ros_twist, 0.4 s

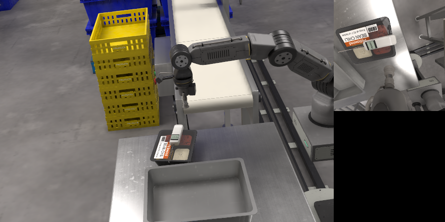R 639 148 1037, 0 0 -100, -18 -98 0, 40. Base. Camera 642 1571 1869, 4 -86 -51, -99 2 -12

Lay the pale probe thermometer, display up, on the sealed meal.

finished: true
